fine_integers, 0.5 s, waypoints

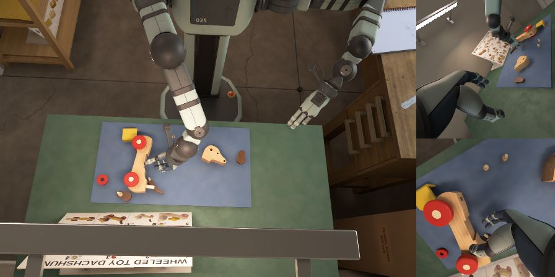R 554 -187 64, 21 -88 -43, -9 42 -90, 49, tips 13 9 105, 20 72 106, 5 69 105, -8 34 55. L 420 285 187, 26 -23 -94, -72 60 -35, 62, tips 13 -2 105, 20 -77 105, 5 -76 105, -8 -34 55. Base. Camera 795 -55 1065, -32 6 -95, -1 100 6
55391,-18679,6381,-2826,25343,-16041,4885,1276,900,10463,2012,7156,10564,547,6935,10528,-848,3409,5516,42040,28457,18667,-12557,26845,-4860,6191,1262,-184,10452,2020,-7650,10536,532,-7621,10513,-836,-3403,5519,0,0,0

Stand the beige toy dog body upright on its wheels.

55122,-19844,5091,-2952,25278,-16012,4925,1300,843,10461,2008,7000,10563,549,6974,10525,-848,3418,5486,42048,28445,18667,-12558,26844,-4868,6221,1265,-215,10454,2017,-7670,10534,528,-7640,10515,-834,-3414,5456,4,-25,-2
